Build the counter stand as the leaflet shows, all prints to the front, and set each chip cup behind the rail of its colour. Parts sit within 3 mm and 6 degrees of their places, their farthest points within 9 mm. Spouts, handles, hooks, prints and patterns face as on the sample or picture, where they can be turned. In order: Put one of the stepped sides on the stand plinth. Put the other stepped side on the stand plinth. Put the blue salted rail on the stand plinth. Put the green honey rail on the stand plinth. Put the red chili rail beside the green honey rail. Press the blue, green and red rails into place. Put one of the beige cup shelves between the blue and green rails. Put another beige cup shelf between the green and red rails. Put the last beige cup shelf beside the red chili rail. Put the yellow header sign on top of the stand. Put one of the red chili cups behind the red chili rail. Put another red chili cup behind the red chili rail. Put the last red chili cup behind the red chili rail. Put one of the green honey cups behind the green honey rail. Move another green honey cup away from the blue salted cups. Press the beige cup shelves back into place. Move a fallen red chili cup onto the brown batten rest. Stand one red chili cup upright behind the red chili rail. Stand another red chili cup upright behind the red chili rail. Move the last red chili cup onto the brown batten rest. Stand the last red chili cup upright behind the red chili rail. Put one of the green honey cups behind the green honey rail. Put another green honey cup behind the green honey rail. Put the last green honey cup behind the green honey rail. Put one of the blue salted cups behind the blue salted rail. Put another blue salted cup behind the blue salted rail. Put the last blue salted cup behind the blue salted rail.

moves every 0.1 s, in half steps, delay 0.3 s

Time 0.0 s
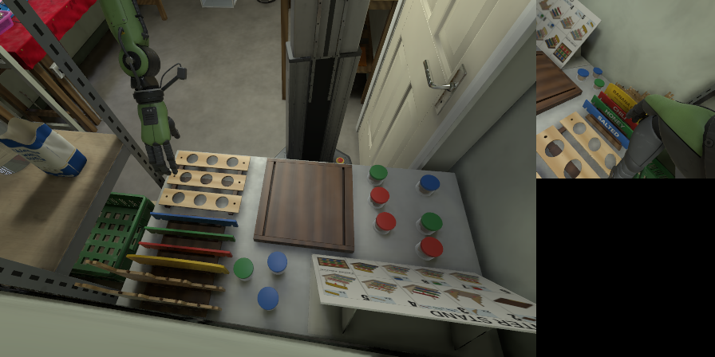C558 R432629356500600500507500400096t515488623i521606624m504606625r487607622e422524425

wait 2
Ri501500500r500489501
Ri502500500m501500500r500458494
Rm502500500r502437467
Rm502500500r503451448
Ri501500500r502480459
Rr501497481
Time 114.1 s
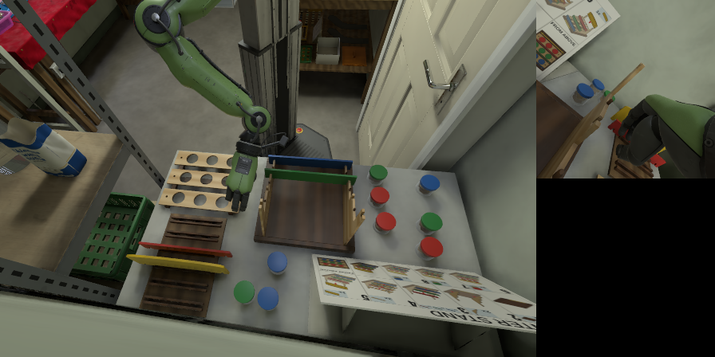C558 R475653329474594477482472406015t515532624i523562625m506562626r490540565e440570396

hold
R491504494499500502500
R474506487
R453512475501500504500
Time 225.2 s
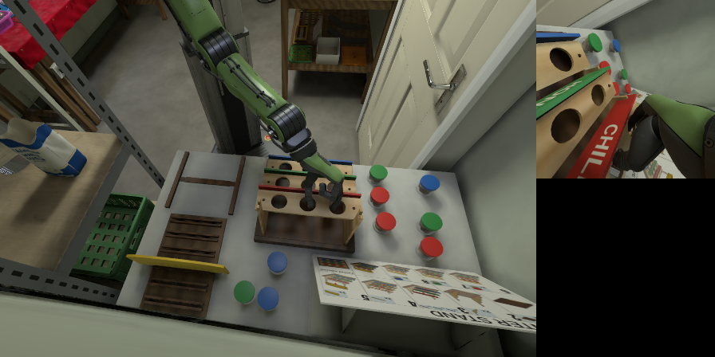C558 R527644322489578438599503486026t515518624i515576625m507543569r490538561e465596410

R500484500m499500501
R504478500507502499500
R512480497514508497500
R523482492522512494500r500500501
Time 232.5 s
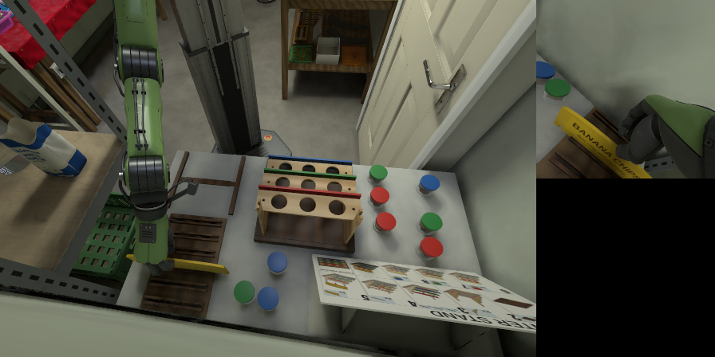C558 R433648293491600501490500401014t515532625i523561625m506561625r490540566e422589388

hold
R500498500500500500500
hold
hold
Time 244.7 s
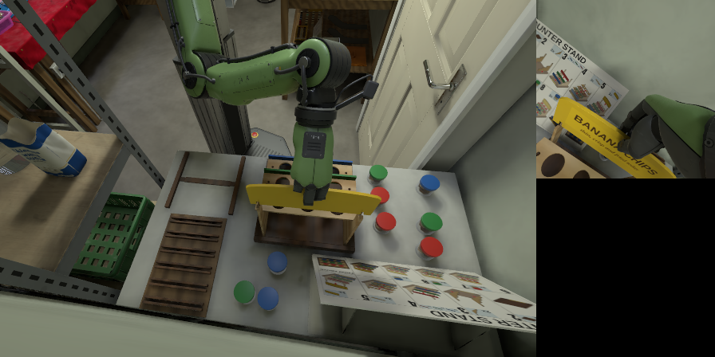C558 R517606311497600501486500401001t515540624i523555625m506555625r490538559e464586374

R497512501
hold
hold
hold
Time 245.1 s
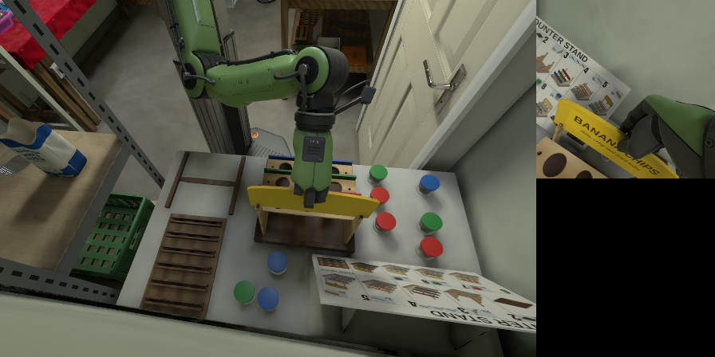C558 R517609311497600500487500401001t515540624i523555625m506555625r490538559e463587374

R497508501
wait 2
Rt501515495i499493498m500494497r500502506
Rt503530486i497486494m499486493r500503504
R497512501t506541475i495478489m499480488r500502501
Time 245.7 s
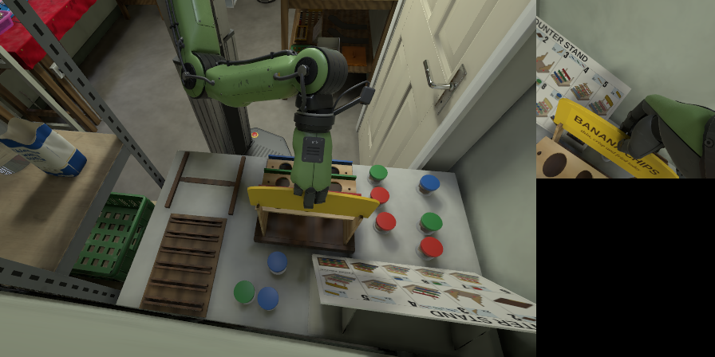C558 R517609311497600500487500401001t515540624i524556625m506555625r490538559e463587374

R499512502m499479487r500500497
R498514504499500497500r500500497
R498514504497500497500r500501497
R497516501497500497500r500501497
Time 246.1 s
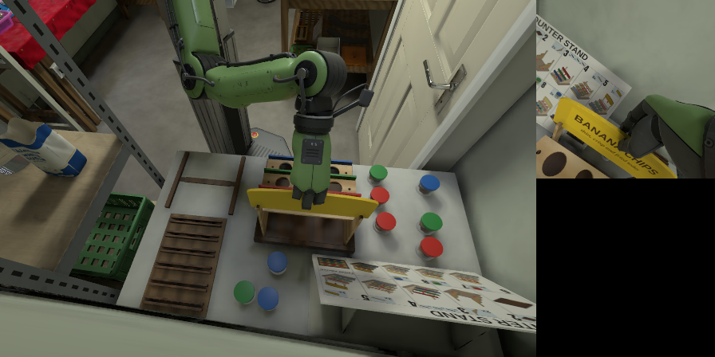C558 R516611311497600501487500401000t515541624i524555625m505555625r490540561e463588375

R499514502
hold
R500508500500500500500m498480488r500501499
hold
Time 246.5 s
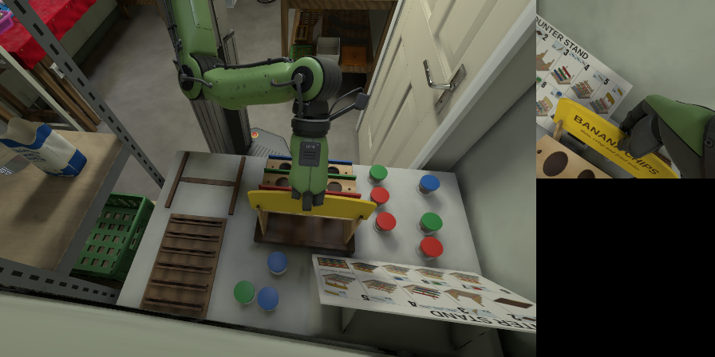C558 R516613312499600498487498401000t516541624i525555625m506555625r490541557e461589376

hold
Rr500501499
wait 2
R500510500t502522491i497489496m499489495
Rt500501500i500499500m500499500
Rt500499500i500501500m500501500
Rt500498500i500503500m500503500
Rt500497499i500504499m500503499
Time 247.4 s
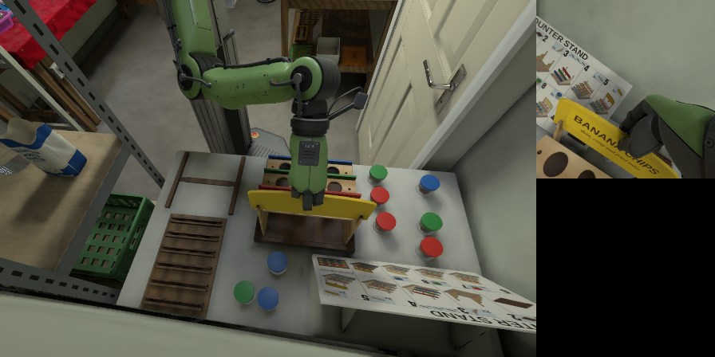C558 R516613312500600498487498401000t516540624i525556626m507556625r490543556e460589376

Rt500494500i500505500m500505500r500499503
Rt499494500i499503500m499503500r500499505
Rt499496500r500499506
Rr500499506
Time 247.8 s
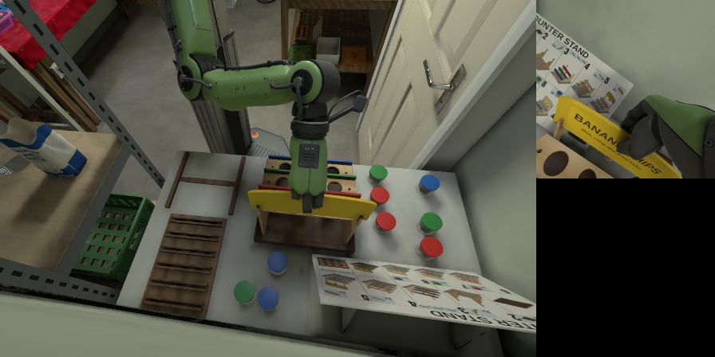C558 R516614312499600498487498401008t516537624i525560625m507559625r490543556e460589376

Rr500499505
R500492500
R500478500
R500464500499500502500r500500501
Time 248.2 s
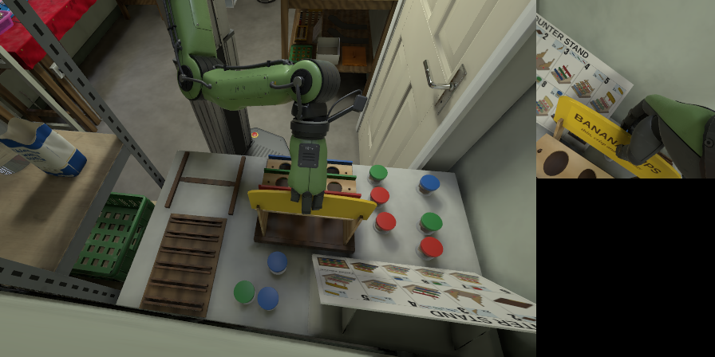C558 R516614312499600498487498401015t515532624i524562625m506561625r490541563e460589376

R502454501501500503500
R506458502498492504500
R510476506495482507500
R514494512491472507500
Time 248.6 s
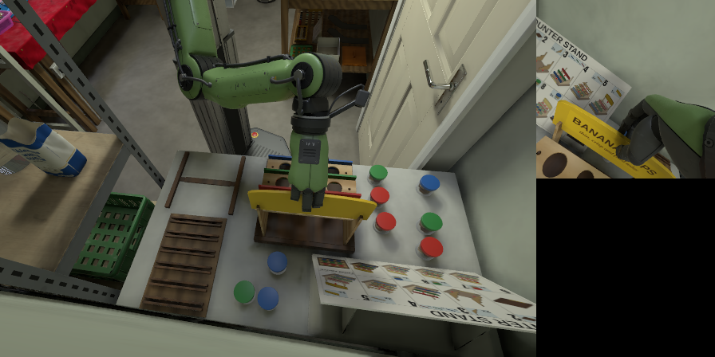C558 R516609312498600498487498401015t515532624i524562625m506561625r490541566e462587374

R521498517491468507500
R527500522491464507500
R533502525489464506500
R539506527490462504500
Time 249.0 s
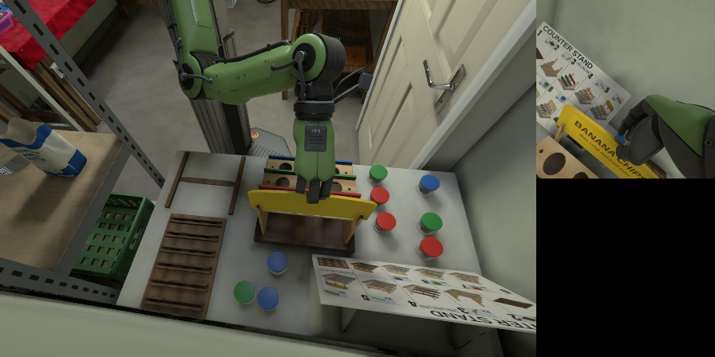C558 R518605313495600493501493400015t515532624i524562625m506561625r490541566e461588375

R540510528491464505500
R542518529493464506500
R544524529492462508500
R547532528492462508500
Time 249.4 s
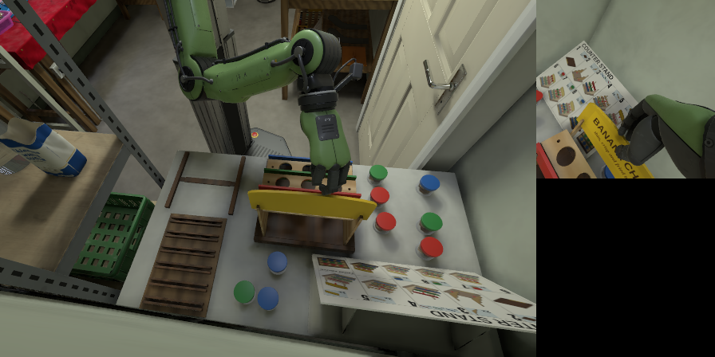C558 R525605318494599485528487405015t515532624i524562625m506561625r490541566e461592379

R549538529494464508500
R551546528494464508500
R553552529494464508500
R554558527494464508500
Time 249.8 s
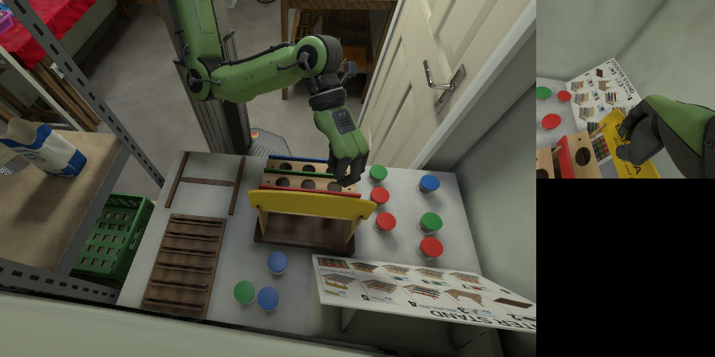C558 R534611323493597478553485417015t515532624i524562625m506561625r490541566e464597385

R554562527492464510500
R555564525492464510500
R556566526492464510500
R556566526489464511500
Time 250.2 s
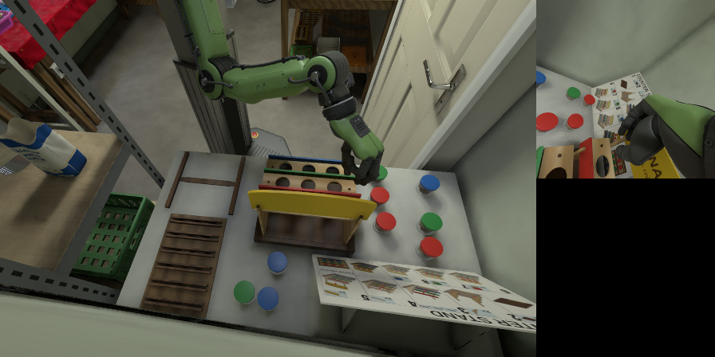C558 R545622328493596472574486434015t515532624i524562625m506561625r490541566e469601392

R556568526487464510500
R555570525487466510500
R553570524486466512500
R551570524485466511500
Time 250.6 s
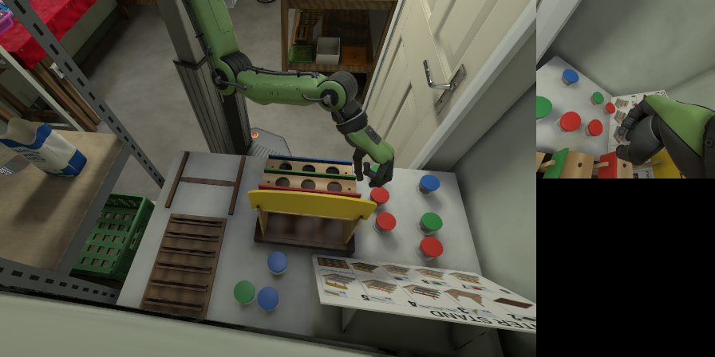C558 R556635333494593463589488456015t515532624i524562625m506561625r490541566e476602399

R547568522483468510500
R540566519483470510500
R531560515482472512500
R523550512485478509500
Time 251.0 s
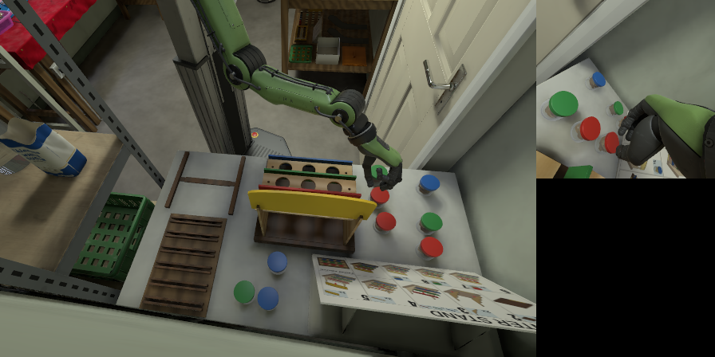C558 R567650337497588452598493480015t515532624i524562625m506561625r490541566e485601403

R512534507491486507500
R507518505494492504500
hold
hold
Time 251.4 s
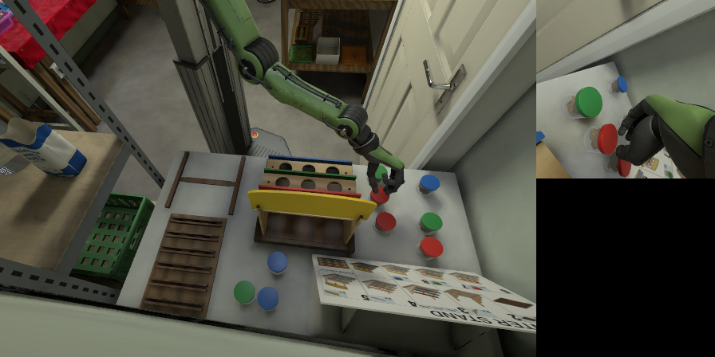C558 R573661339500582443600499498015t515532624i524562625m506561625r490541566e491598403

hold
hold
Rt500491500i500510500m500509500
Rt500483500i501521499m500518500
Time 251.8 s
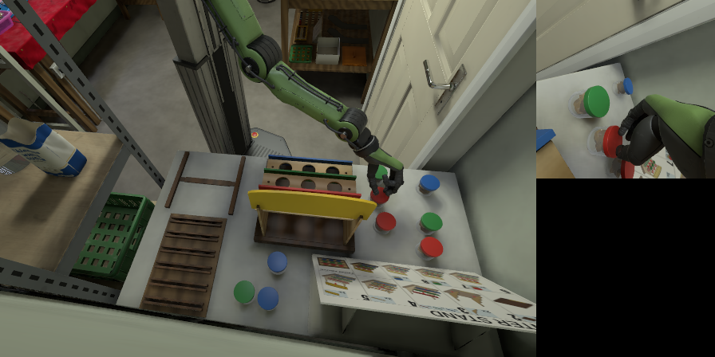C558 R574663340500581441600500501015t515532624i524561625m506561625r490541566e492598403

Rt500482500i500526499m500519500
Rt500488500
R500500500t500494500i499503500
Ri500496501
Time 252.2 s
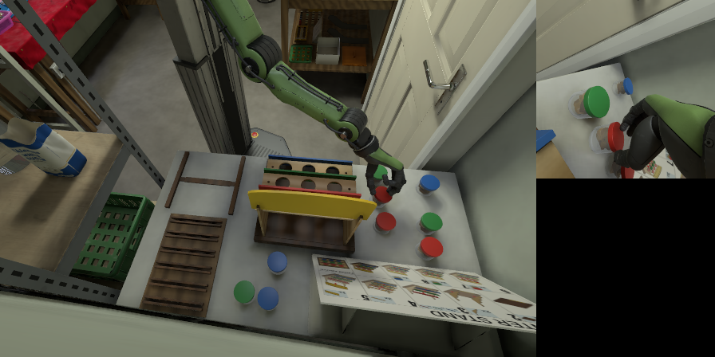C558 R573663340500581441600500501047t515517624i524581625m506578625r490541566e492598404

Ri500495501
hold
hold
hold
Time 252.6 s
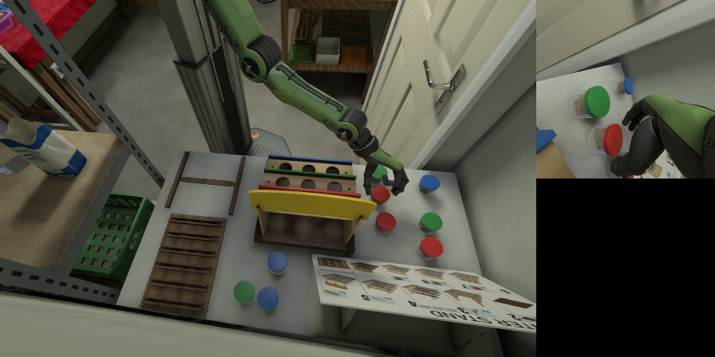C558 R573663340500581441600500501057t515511624i524583625m506582625r490541566e492598404

R500508500
R500516500
R500522500
R502522501
R500520500
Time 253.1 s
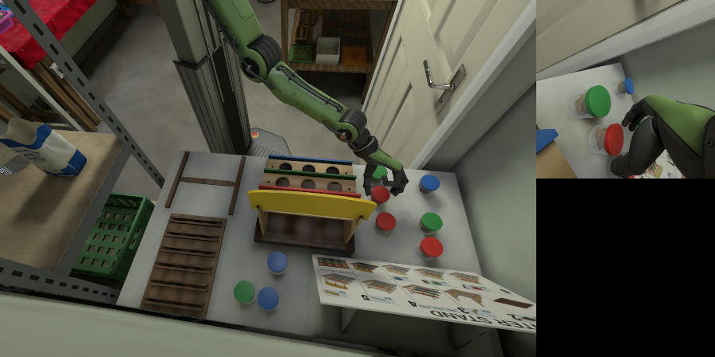C558 R573664340500581441600500501056t515511624i524582625m506582625r490541566e493597403

R500514500500500500500
hold
hold
hold
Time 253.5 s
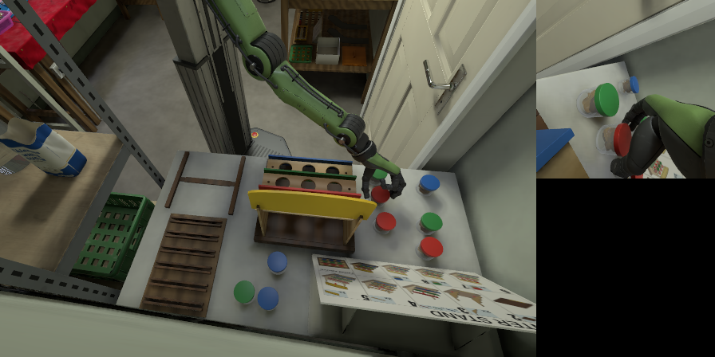C558 R574668340501581441600500501056t515511624i524582625m506582625r490541566e495595402

Rt500505500i500495500m500495500
hold
Rt500505500i500495500m500495500
Rt500504500i500495500m500495500
Rt500499500i500499500
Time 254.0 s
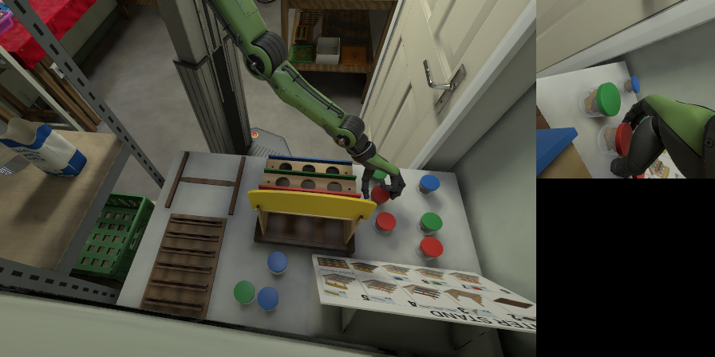C558 R573669340501581441600500501052t515513624i524580625m506580625r490541566e495595402

Rt501500500m500501500
Rt501505500i500498500m500499500
Rt501511499i500495499m500497499r500500497
Rt500512498i499494499m500495499
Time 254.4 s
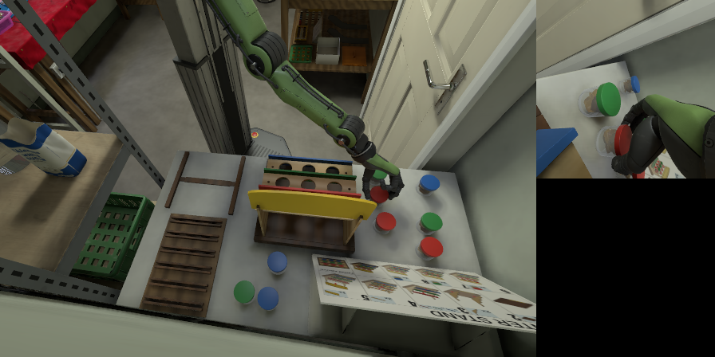C558 R573669340501581441600500501047t515514624i524577626m506575625r490541566e495595402

Rr500500497
R500496500t500512498i499493499m500494499r500500497
R500490500
R500482500t501511499r500500497
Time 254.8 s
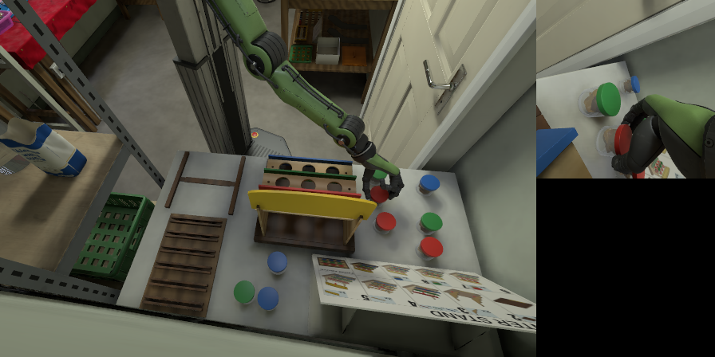C558 R573669340501581441600500501045t515517624i524577625m506576625r490541563e495595402

R497474501499502497500
R492462499500504494500r500501497
R486452498500506489500
R479442498501508487500
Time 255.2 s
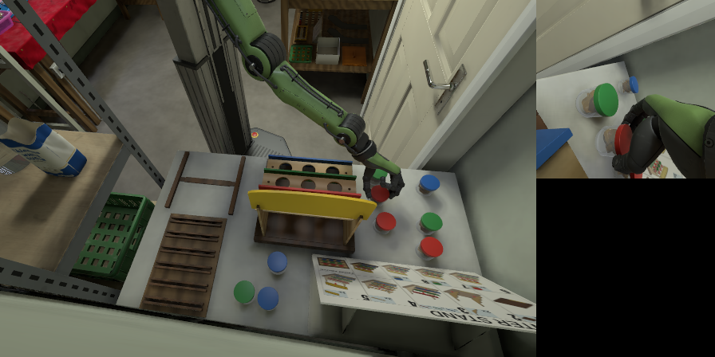C558 R573666340501581441600500501044t515516624i524576625m506575625r490541560e493597403

R470440498501510487500t501512498r500501498
R462436497501510487500
R454434496500512489500
R446430495502512490500
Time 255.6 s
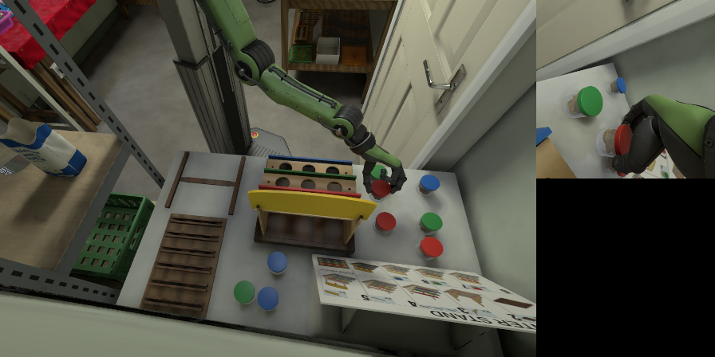C558 R570656340504581441600493496044t515516624i524576625m506575625r490542557e483603406

R434430492501514492500
R425432492500516494500
R414436492502516496500
R407444489501516498500
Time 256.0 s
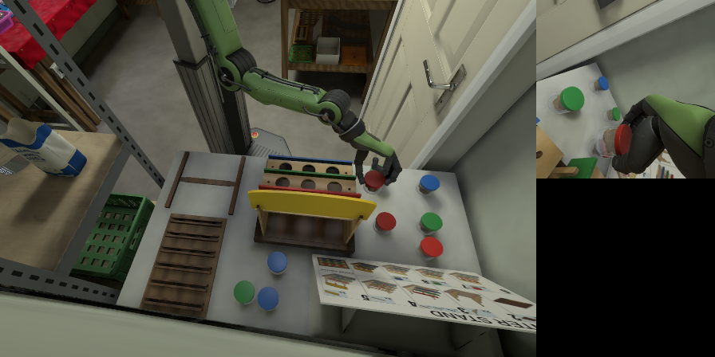C558 R560642339505581442598485487044t515517624i524576625m506575625r490542556e469607405

R403454483499516502500
R401464478500518506500
R401476473500518511500
R400488469498520514500
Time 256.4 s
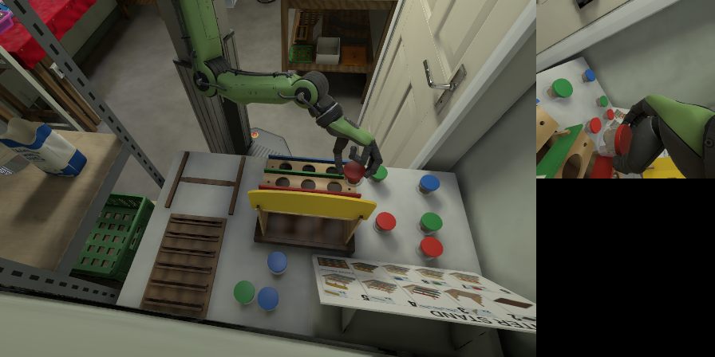C558 R542630337500581442595482476044t515517624i524576625m506575625r490542556e452607400

R399496466498520514500
R402504465500522515500
R407512468502524516500
R426516475504522512500
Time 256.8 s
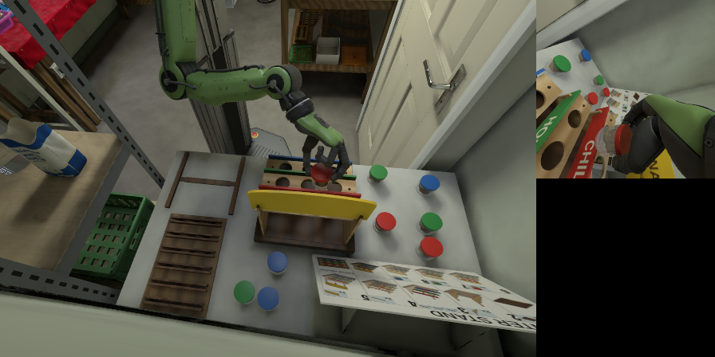C558 R521625332486580442592489463044t515517624i524576625m506575625r490542556e435600391

R451516484504516506500
R473512491503510503500
hold
hold
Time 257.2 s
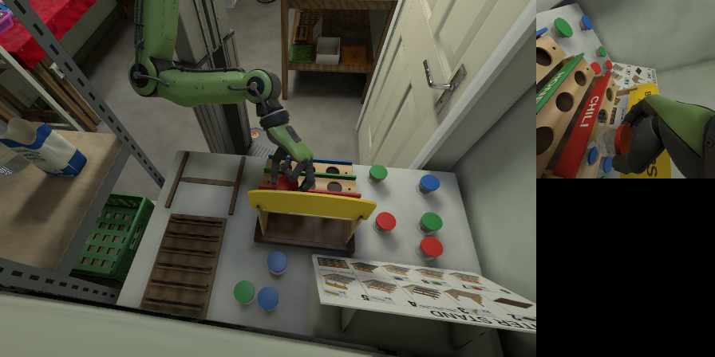C558 R503628326471579447586498449044t515517624i524576625m506575625r490542556e426593387

hold
hold
hold
R500506500
R501514498
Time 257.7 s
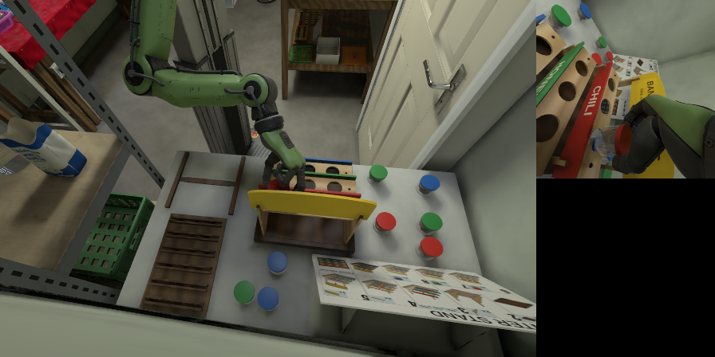C558 R500629325468580448585499447044t515517624i524576625m506575625r490542556e425593386

R499518497503500499500
R501518498
R500516500
R500514500502500501500
R500508500
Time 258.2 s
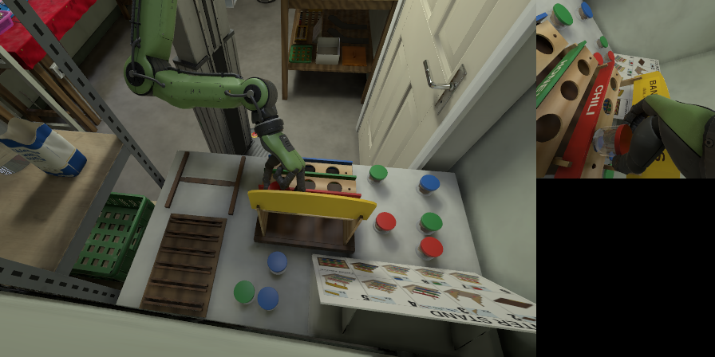C558 R500632325469580449585499447044t515517624i524576625m506575625r490542556e426594387

hold
hold
hold
hold
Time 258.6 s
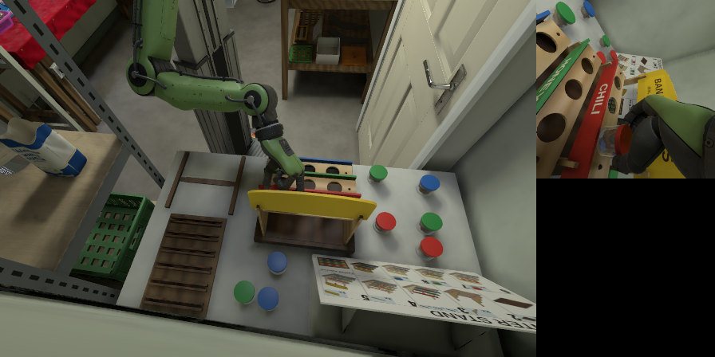C558 R500634325468581450585500447044t515517624i524576625m506575625r490542556e426595388

Rt500506500i500497500m500497500
Rt499500500i500499500m500499500
Rt500499500i500501500m500501500
Rt500498500i500503500m500503500
Rt500497500i500504500m500504500
Rt500496500i500505500m500505500r500499502
Rt500497500i500503500m500504500r500499505
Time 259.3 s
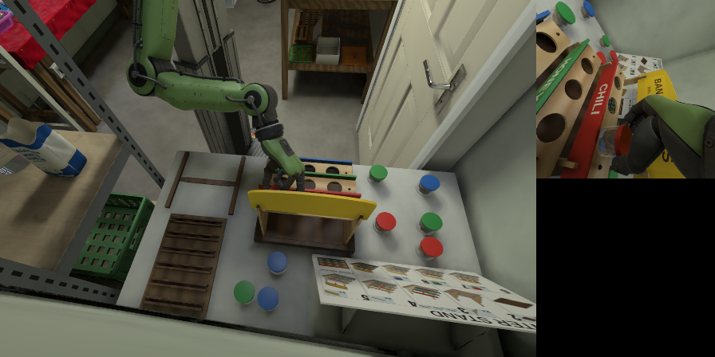C558 R500634325468581450585500447048t515514624i524578625m506577625r490542556e426595388

Rr500498506
R500494500t501500500r500499506
R500482500498500499500r500499505
R510474508497498501500
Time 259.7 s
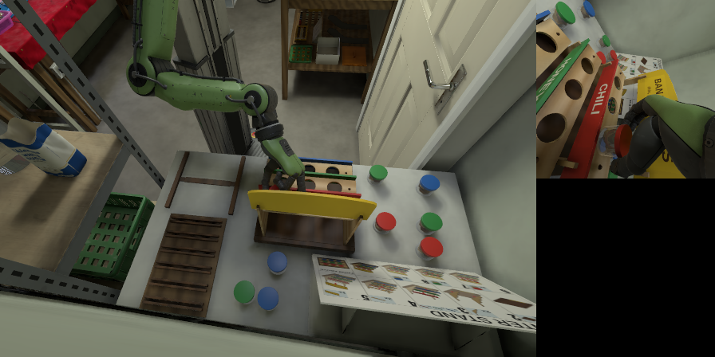C558 R500634325468581450585500447056t514511624i524582625m507582625r490541560e426595388

R525472523499494502500r500500502
R544478540502488501500
R564488555506484500500
R575496564508482497500
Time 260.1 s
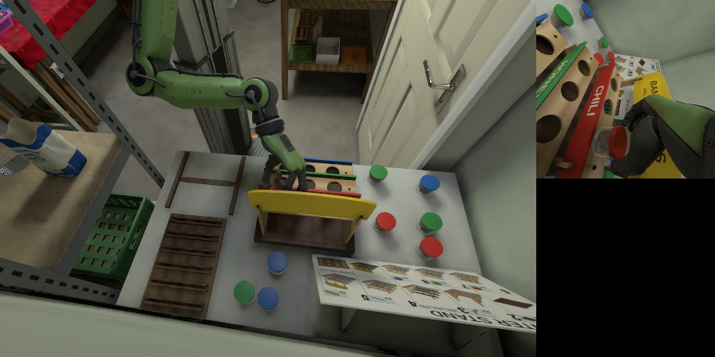C558 R502630327469580449586500448056t515511624i524582625m507582625r490540565e427595388

R578500567509482493500
R575502569510484491500
R575502570512484492500
R574504572510482491500
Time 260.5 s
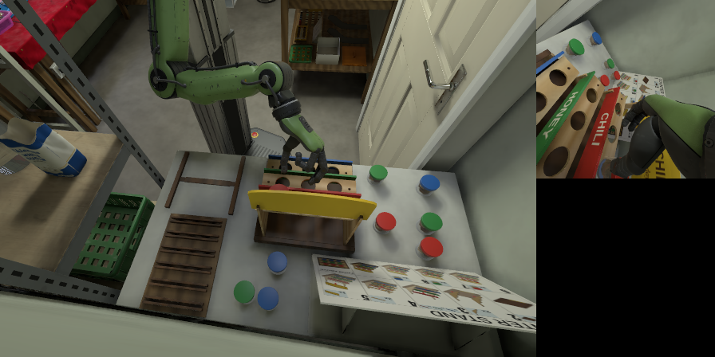C558 R517629339477583449591501459056t515511624i524582625m507582625r490540566e438603396

R574504572510482491500
R568502570509482493500
R562502565509484493500
R549502553507488494500
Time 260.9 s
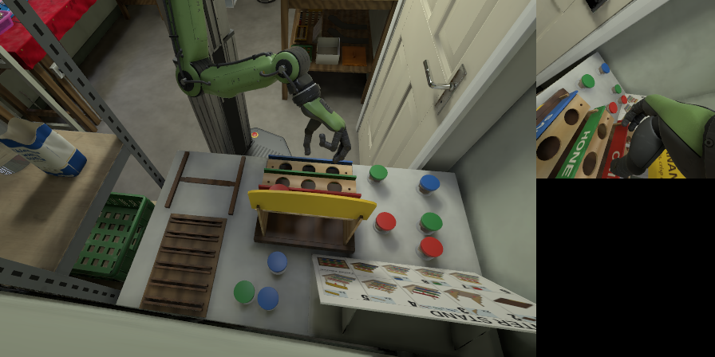C558 R532629353488588454596498471056t515511624i524582625m507582625r490540566e451610407

R534502538504492495500
R519502523503494497500
R508500512
R503500503
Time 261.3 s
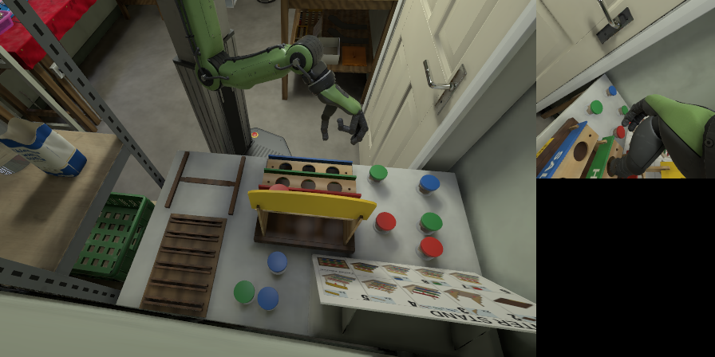C558 R543629364496590457598495480056t515511624i524582625m507582625r490540566e460612416

hold
hold
hold
B502500496
B509500483
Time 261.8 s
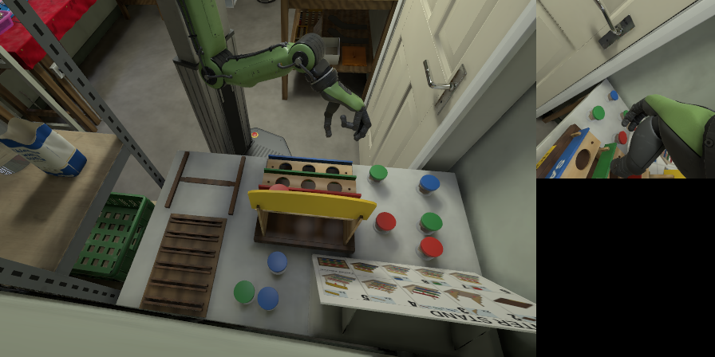C558 R544630366497591458598495481056t515511624i524582625m507582625r490540566e461612417

B518499465
R501502496 B527499448
B533498438
R499502496 B535498434
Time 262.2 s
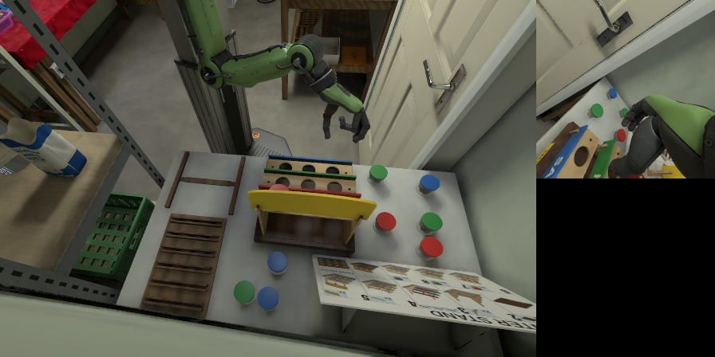C558 R541629361495591458597494476056t515511624i524582625m507582625r490540566e460612415

B534498434
R498500502500500500500 B530498443
B524499455
B515499472
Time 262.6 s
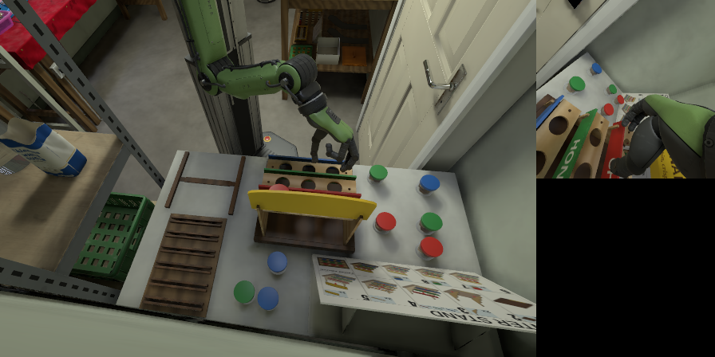C558 R529630338487591460591495458056t515511624i524582625m507582625r490540566e459612408

R500498502 B508500492
R502496504 B512500513
B525501533
B540502550
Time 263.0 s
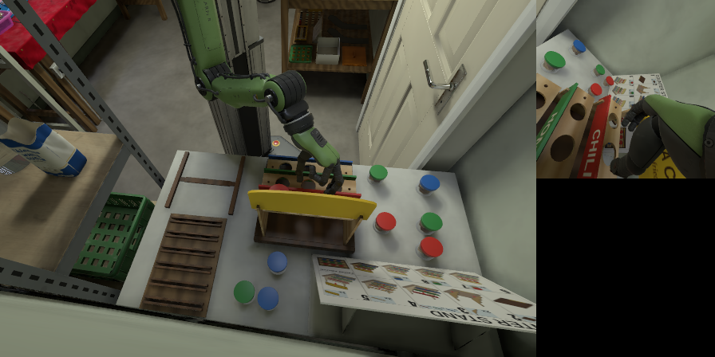C558 R522630329483591461587495450056t515511624i524582625m507582625r490540566e459613404

R513508491 B548502559
B548502557
B540502547
B525501531
